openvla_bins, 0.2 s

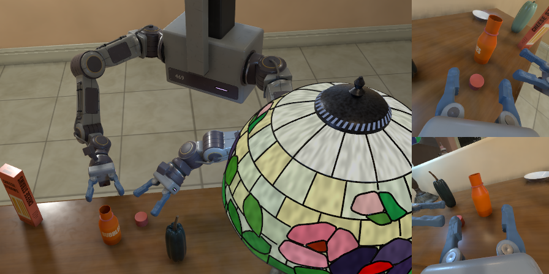R -278 156 1198, 26 69 -67, -97 18 -18, 72. L -160 176 1174, -69 71 -11, -63 -52 59, 71. Base. Camera 983, -1 -74 -67

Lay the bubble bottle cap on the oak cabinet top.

128 128 128 128 128 128 255 132 117 123 128 128 128 254 128 128 128
